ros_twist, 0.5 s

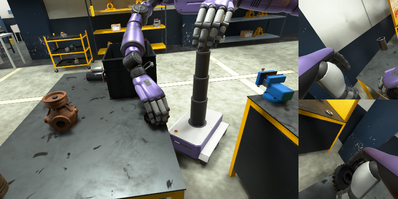R 874 98 949, -1 2 -100, 26 97 1, 126, tips 29 8 218, 37 160 219, 6 161 219, -22 154 213, -49 158 191. L 762 289 1348, 38 -6 -92, -90 -27 -35, 90, tips 27 -24 218, 37 -140 219, 7 -140 220, -22 -141 213, -48 -145 192. Camera 1525 625 1539, -65 -57 -50, -63 78 -7

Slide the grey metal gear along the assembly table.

right_twist: {linear: {x: -0.092, y: -0.068, z: -0.003}, angular: {x: -0.01, y: 0.01, z: 0.69}}
right_gripper: {position: 0.111}
right_thumb: {thumb_x: -0.004, thumb_y: 0.000, thumb_z: 0.000}
right_index: {index_x: 0.000, index_y: 0.000, index_z: 0.000}
right_middle: {middle_x: 0.000, middle_y: 0.000, middle_z: 0.000}
right_ring: {ring_x: 0.000, ring_y: 0.000, ring_z: 0.000}
right_little: {little_x: 0.000, little_y: 0.000, little_z: 0.000}
left_twist: {linear: {x: 0.000, y: 0.000, z: 0.000}, angular: {x: 0.00, y: 0.00, z: 0.00}}
left_gripper: {position: 0.089}
left_thumb: {thumb_x: 0.000, thumb_y: 0.000, thumb_z: 0.000}
left_index: {index_x: 0.000, index_y: 0.000, index_z: 0.000}
left_middle: {middle_x: 0.000, middle_y: 0.000, middle_z: 0.000}
left_ring: {ring_x: 0.000, ring_y: 0.000, ring_z: 0.000}
left_little: {little_x: 0.000, little_y: 0.000, little_z: 0.000}
